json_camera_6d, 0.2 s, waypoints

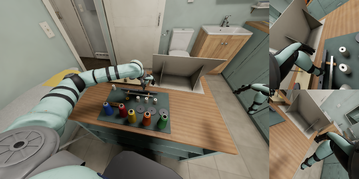R 440 48 365, 5 66 75, 21 -74 64, 81, tips 13 -10 103, 18 89 104, 3 90 105. L 95 -23 613, 5 66 75, -83 44 -34, 66, tips 12 0 104, 17 -79 105, 4 -79 105. Base. Camera 558, -5 -67 -74
{"right": {"position": [0.440, 0.048, 0.365], "rotation": [-0.976, -0.125, 0.177, 0.211, -0.737, 0.642], "gripper": 0.081, "thumb": [0.013, -0.010, 0.103], "index": [0.018, 0.089, 0.104], "middle": [0.003, 0.090, 0.105]}, "left": {"position": [0.095, -0.023, 0.613], "rotation": [0.555, 0.604, -0.572, -0.830, 0.443, -0.338], "gripper": 0.066, "thumb": [0.012, 0.000, 0.104], "index": [0.017, -0.079, 0.105], "middle": [0.004, -0.079, 0.105]}, "base": [0.000, 0.000, 0.000]}

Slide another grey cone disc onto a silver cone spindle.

{"right": {"position": [0.440, 0.048, 0.365], "rotation": [-0.976, -0.124, 0.178, 0.211, -0.737, 0.642], "gripper": 0.081, "thumb": [0.013, -0.010, 0.103], "index": [0.018, 0.089, 0.104], "middle": [0.003, 0.090, 0.105]}, "left": {"position": [0.122, 0.018, 0.590], "rotation": [0.465, 0.641, -0.610, -0.884, 0.374, -0.280], "gripper": 0.066, "thumb": [0.012, 0.000, 0.104], "index": [0.017, -0.079, 0.105], "middle": [0.004, -0.078, 0.105]}, "base": [0.000, 0.000, 0.000]}
